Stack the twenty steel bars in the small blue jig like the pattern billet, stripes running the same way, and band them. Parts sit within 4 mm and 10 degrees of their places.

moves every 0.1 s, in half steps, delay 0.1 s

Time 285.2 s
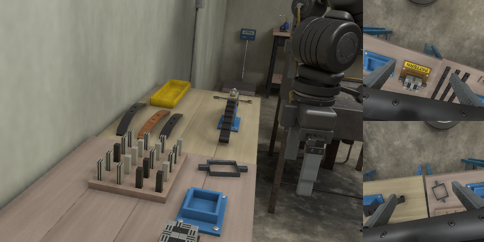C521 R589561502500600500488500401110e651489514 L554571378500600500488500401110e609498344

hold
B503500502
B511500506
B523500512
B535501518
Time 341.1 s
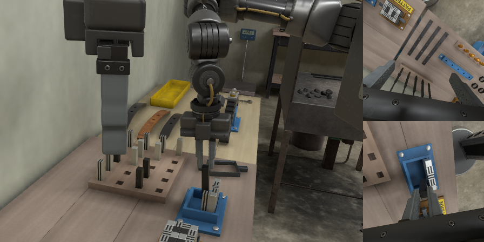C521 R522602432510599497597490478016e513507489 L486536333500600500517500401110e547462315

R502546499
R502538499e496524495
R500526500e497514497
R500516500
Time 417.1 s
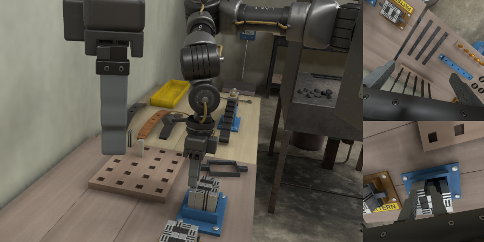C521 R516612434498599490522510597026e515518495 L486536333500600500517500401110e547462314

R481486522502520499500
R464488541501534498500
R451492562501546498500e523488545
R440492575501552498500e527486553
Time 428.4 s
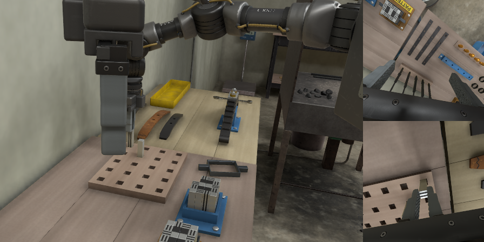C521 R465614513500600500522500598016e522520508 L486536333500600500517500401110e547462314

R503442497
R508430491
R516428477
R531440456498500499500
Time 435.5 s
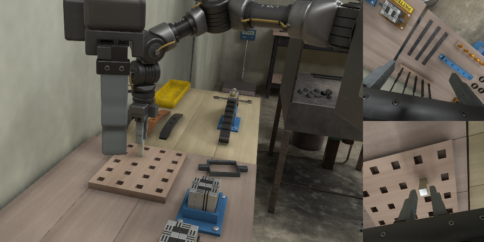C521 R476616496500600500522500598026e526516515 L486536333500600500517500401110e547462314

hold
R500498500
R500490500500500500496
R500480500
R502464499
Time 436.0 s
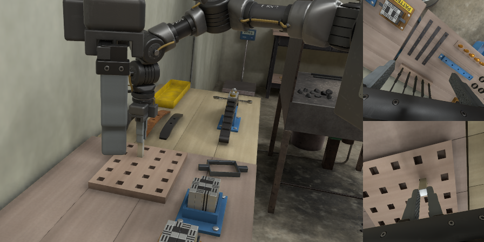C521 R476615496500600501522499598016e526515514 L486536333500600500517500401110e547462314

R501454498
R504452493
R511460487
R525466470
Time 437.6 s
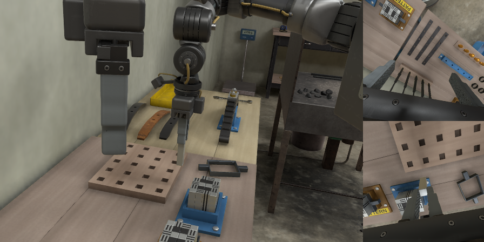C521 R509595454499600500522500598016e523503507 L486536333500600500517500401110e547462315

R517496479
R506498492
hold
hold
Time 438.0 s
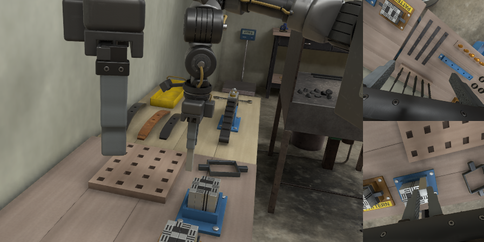C521 R513594448500600500522500598016e520500502 L486536333500600500517500401110e547462314

hold
R519510495
R534526488
R533538484
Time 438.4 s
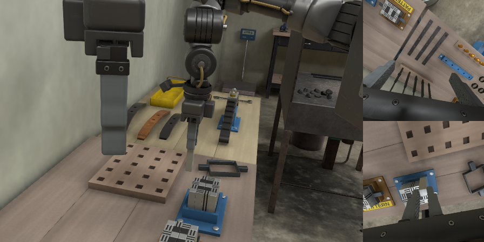C521 R515596447500600500522500598016e519502501 L486536333500600500517500401110e547462314

R522546483
R511550488
R505550495
R500544500
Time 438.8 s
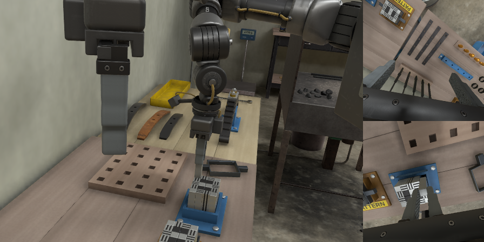C521 R519606444500600500522500598016e517510498 L486536333500600500517500401110e547462314

R500536500
R500526500
R502516499
hold
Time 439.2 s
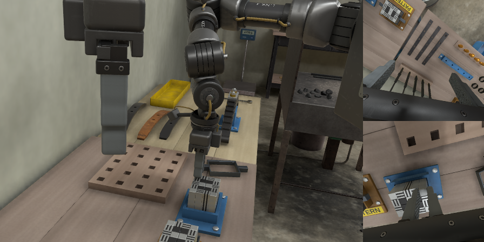C521 R519613444500600500522500598016e516515497 L486536333500600500517500401110e547462314

hold
R500498500
hold
R500500500500500500540
R502500499500500500540
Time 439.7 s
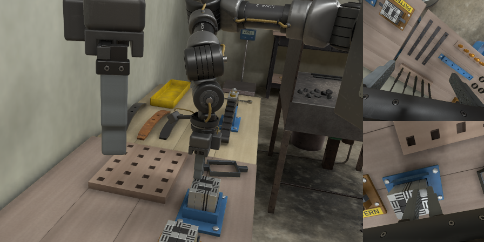C521 R519614444500600500522500598016e516515497 L486536333500600500517500401110e547462314

R502500499500500500540
R500500500500500500540
R500500500500500500540e499492496
R500500500500500500530
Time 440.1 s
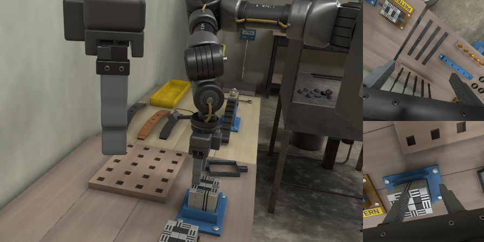C521 R519614444500600500522500598077e516515497 L486536333500600500517500401110e547462314

hold
hold
R500498500
R500490500
R501480502
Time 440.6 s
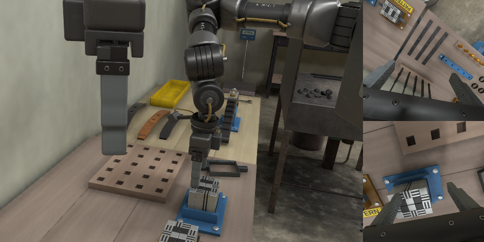C521 R519614444500600500522500598092e516514497 L486536333500600500517500401110e547462314

R504478507
R509482516500498500500
R519492536500494500500
R530502560500490500500
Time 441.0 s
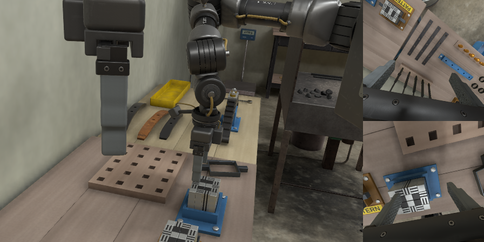C521 R520610446499600500521500598092e517512499 L486536333500600500517500401110e547462314

R540512582500486500500
R547520593500484500500
R548524595500484500500
R547528593500484500500
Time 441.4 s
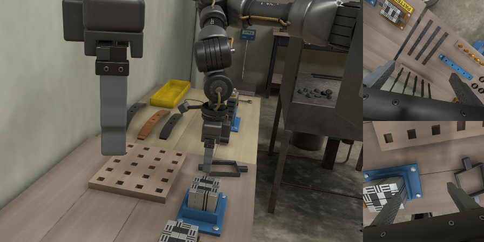C521 R527612461499600500512500599092e526514514 L486536333500600500517500401110e547462314

R547534593500484500500
R547538591502484499500
R543538586502486499500
R535538573500486500500
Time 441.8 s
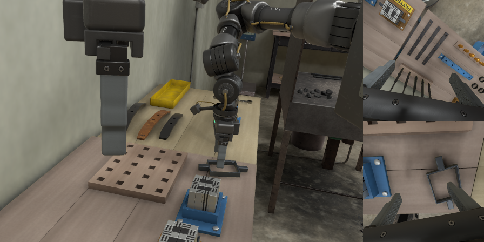C521 R537619480500600500501500600092e544519533 L486536333500600500517500401110e547462314

R522534548
R511526524500496500500
R502514508
R501504502
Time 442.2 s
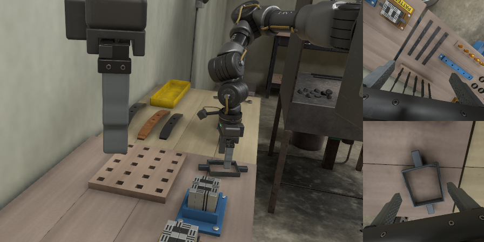C521 R542626491500600500494500600092e556522540 L486535333500600500517500401110e547462314

hold
hold
R502508499500498500500
R502518499
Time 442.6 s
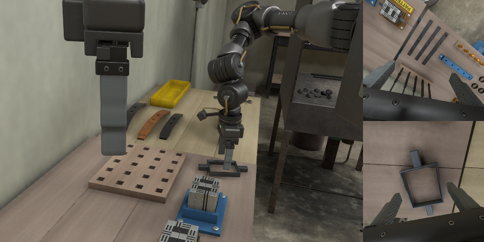C521 R542626491500600500494500600092e557523541 L486536333500600500517500401110e547462314

R502526499
R500530500
R500526500
R500518500
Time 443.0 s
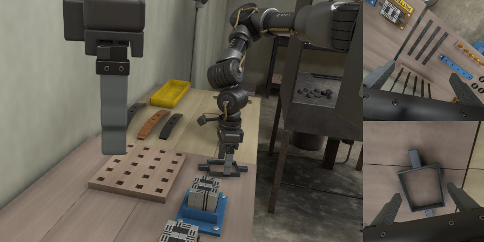C521 R543632491500600500493500600092e555525539 L486536333500600500517500401110e547462314

hold
hold
hold
hold
R500500500500500500480
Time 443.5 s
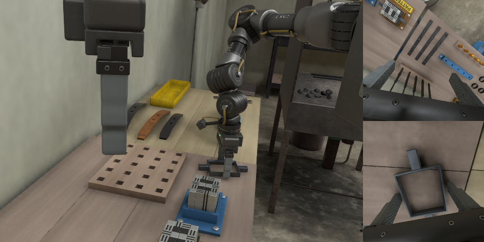C521 R543633491500600500493500600092e555526539 L486536333500600500517500401110e547462314

hold
hold
hold
hold
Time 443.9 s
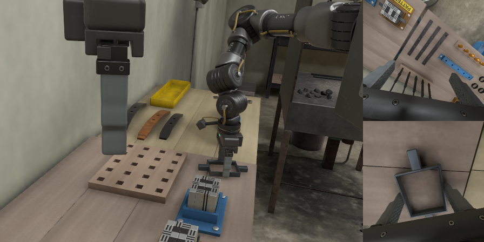C521 R543633491500600500493500600078e555526539 L486536333500600500517500401110e547462314

hold
R500498500502500499492
R500492500
R499482498
R501466498
R501452498
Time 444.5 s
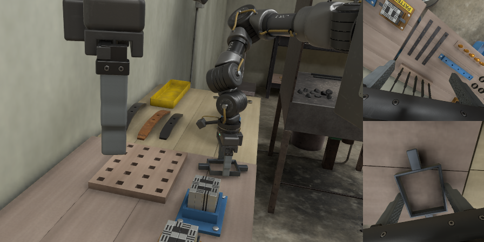C521 R543632491500600501493499600078e554525539 L486536333500600500517500401110e547462314

R498442494500508500500
R496438485500522500500
R487444462500544500500
R478452438500564500500
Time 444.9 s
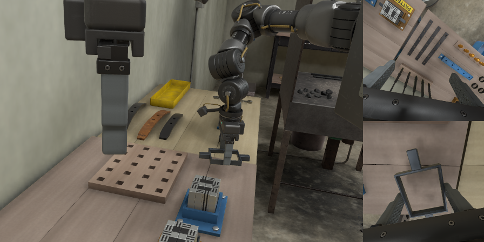C521 R542621490500600500500500600078e556521541 L486536333500600500517500401110e547462314

R470462417500576500500
R470470409500578500500e400482418
R469478405500580500500e400482412
R469484405500582500500e408486403
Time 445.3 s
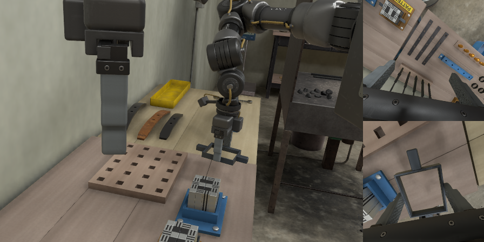C521 R537613475500600500548500588078e540518529 L486536333500600500517500401110e547462314

R469490405500582500500e416490403
R469494405498582501500e431492403
R468496403498582501500e439492401
R469498407500580500500
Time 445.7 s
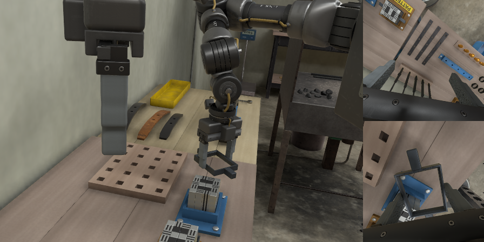C521 R530611455500600500589500547078e523516509 L486536333500600500517500401110e547462314

R472498416500578500500
R477498427498574501500
R486498452498554501500
R493498477500532500500
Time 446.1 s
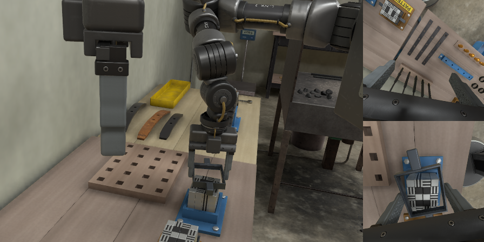C521 R524611436500600500599500488078e513516489 L486536333500600500517500401110e547462314

R496498493500514500500
hold
hold
hold
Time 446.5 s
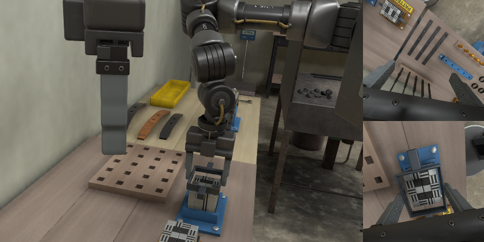C521 R523611435500600500598500478078e513516488 L486536333500600500517500401110e547462314

R502500499501502502500
R502504499
R502510499
R500514500
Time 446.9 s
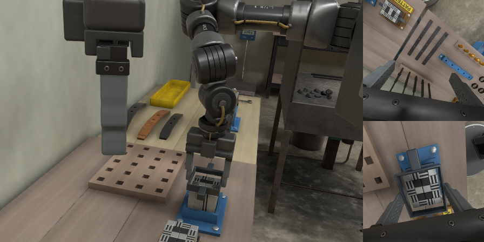C521 R523612434499600500597501477078e512517488 L486536333500600500517500401110e547462314

R500520500
R500524500
R500532500
R500536500
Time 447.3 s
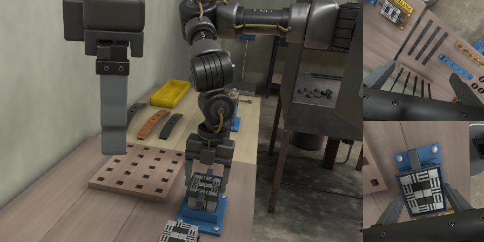C521 R523617434499600500597501477078e512520487 L486536333500600500517500401110e547462314

R500532500
R502522499
R500514500
R502508499
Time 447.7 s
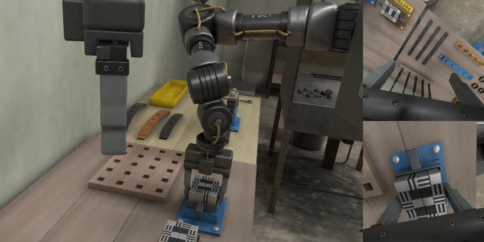C521 R523623434499600500597501477078e513525487 L486536333500600500517500401110e547462314

R502504499
R500502500
hold
hold
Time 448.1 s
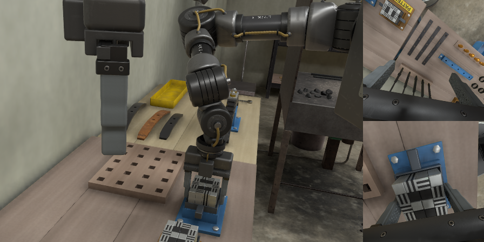C521 R523624434499600500597501477078e513527487 L486536333500600500517500401110e547462314

hold
R500500500500500500514
hold
hold
hold
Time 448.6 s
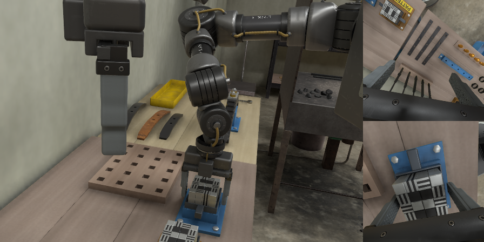C521 R523624434500600500597500477092e513527487 L486536333500600500517500401110e547462314

R502494501e499492496
R502484501e497480497
R500462500
R499440498
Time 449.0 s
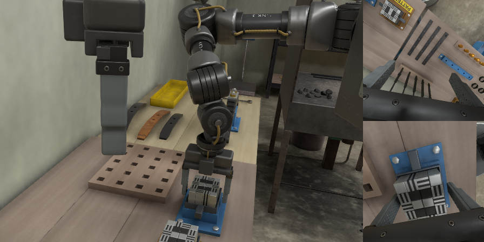C521 R524622435500600500597501477092e513525487 L486536333500600500517500401110e547462314

R500420500
R501410504
R502412506e505416505
R503422510e509412504
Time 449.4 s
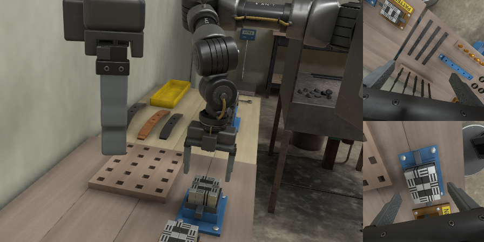C521 R523603435499600500597501477092e513509489 L486536333500600500517500401110e547462314

R503440512e512432511
R503460512
R503478510
hold
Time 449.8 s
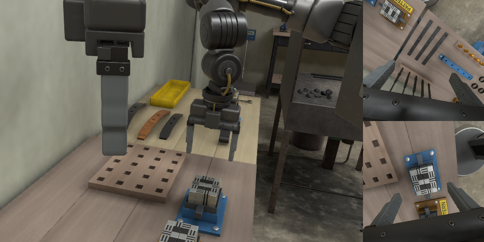C521 R524594437499600500597501477092e515500491 L486536333500600500517500401110e547462314

hold
hold
hold
hold
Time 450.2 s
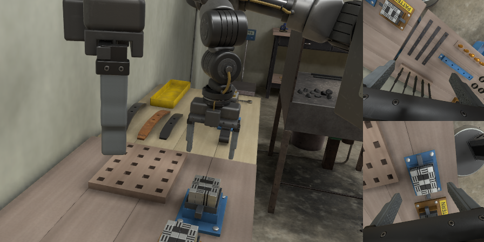C521 R524594437500600500597500477092e515499491 L486536333500600500517500401110e547462314

hold
hold
hold
hold
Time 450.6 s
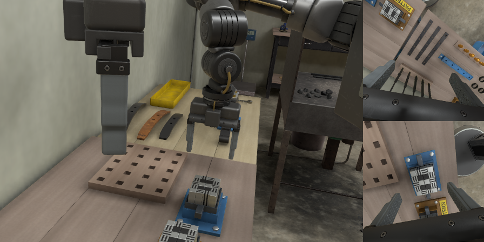C521 R524594438500600500597501477092e515499491 L486536333500600500517500401110e547462314

hold
hold
hold
hold
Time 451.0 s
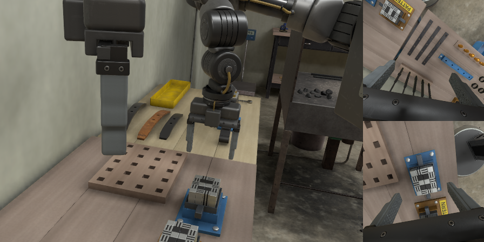C521 R524594437500600500597501477092e515499491 L486536333500600500517500401110e547462314

done
